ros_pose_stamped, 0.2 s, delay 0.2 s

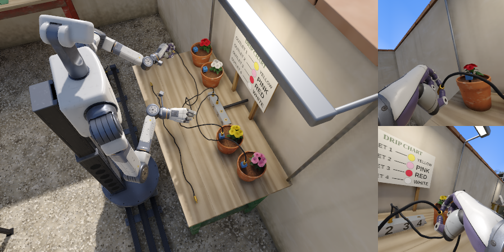R 487 -105 173, 76 -8 -65, 46 -63 62, 2, tips 18 34 107, 19 58 108, 7 45 63, -10 43 57, -20 38 54. L 590 419 142, 82 7 -57, -44 -56 -70, 2, tips 19 -34 107, 18 -58 108, 7 -43 66, -9 -40 59, -20 -38 54. Base. Camera 165 -751 1285, 21 46 -86, 91 -41 0
right_pose: {position: {x: 0.4869, y: -0.1051, z: 0.1729}, orientation: {x: 0.828, y: 0.372, z: 0.363, w: 0.212}}
right_gripper: {position: 0.0024}
right_thumb: {thumb_x: 0.0185, thumb_y: 0.0339, thumb_z: 0.1067}
right_index: {index_x: 0.0187, index_y: 0.0580, index_z: 0.1077}
right_middle: {middle_x: 0.0066, middle_y: 0.0446, middle_z: 0.0630}
right_ring: {ring_x: -0.0098, ring_y: 0.0431, ring_z: 0.0566}
right_little: {little_x: -0.0202, little_y: 0.0382, little_z: 0.0540}
left_pose: {position: {x: 0.5903, y: 0.4194, z: 0.1420}, orientation: {x: -0.791, y: 0.399, z: -0.393, w: 0.245}}
left_gripper: {position: 0.0017}
left_thumb: {thumb_x: 0.0189, thumb_y: -0.0340, thumb_z: 0.1068}
left_index: {index_x: 0.0183, index_y: -0.0580, index_z: 0.1078}
left_middle: {middle_x: 0.0067, middle_y: -0.0435, middle_z: 0.0657}
left_ring: {ring_x: -0.0093, ring_y: -0.0399, ring_z: 0.0591}
left_little: {little_x: -0.0204, little_y: -0.0385, little_z: 0.0541}
base: {forward: 0.0000, left: 0.0000, turn_left: 0.000}

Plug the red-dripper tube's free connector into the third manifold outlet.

right_pose: {position: {x: 0.5986, y: -0.0968, z: 0.1676}, orientation: {x: 0.859, y: 0.247, z: 0.439, w: 0.093}}
right_gripper: {position: 0.0005}
right_thumb: {thumb_x: 0.0198, thumb_y: 0.0548, thumb_z: 0.0935}
right_index: {index_x: 0.0223, index_y: 0.0387, index_z: 0.0941}
right_ring: {ring_x: -0.0099, ring_y: 0.0433, ring_z: 0.0561}
right_little: {little_x: -0.0194, little_y: 0.0381, little_z: 0.0543}
left_pose: {position: {x: 0.6427, y: 0.4040, z: 0.1822}, orientation: {x: -0.836, y: 0.257, z: -0.466, w: 0.132}}
left_gripper: {position: 0.0000}
left_thumb: {thumb_x: 0.0206, thumb_y: -0.0548, thumb_z: 0.0929}
left_index: {index_x: 0.0233, index_y: -0.0385, index_z: 0.0943}
left_middle: {middle_x: 0.0066, middle_y: -0.0435, middle_z: 0.0665}
left_ring: {ring_x: -0.0096, ring_y: -0.0401, ring_z: 0.0588}
left_little: {little_x: -0.0191, little_y: -0.0386, little_z: 0.0547}
base: {forward: 0.0000, left: 0.0001, turn_left: 0.000}
